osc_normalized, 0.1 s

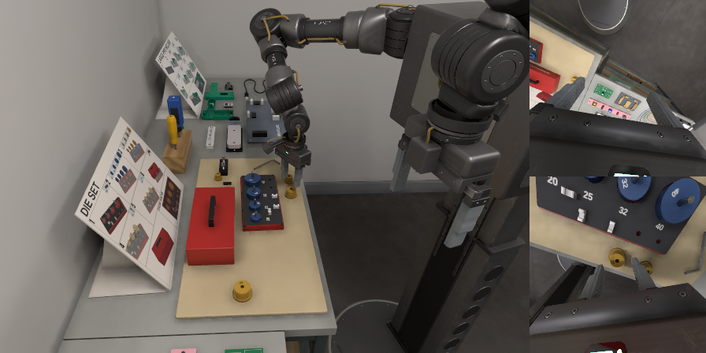R 329 -317 77, 0 0 -100, 33 -94 0, 47. L 371 230 422, 0 0 -100, 0 100 0, 110. Base. Camera 713 523 755, -27 -76 -59, -95 32 2

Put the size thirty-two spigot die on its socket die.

[-0.004, -0.006, -0.015, 0.000, 0.000, 0.000, 0.14, 0.000, 0.000, 0.000, 0.000, 0.000, 0.000, -1.00, 0.000, 0.000, 0.000]
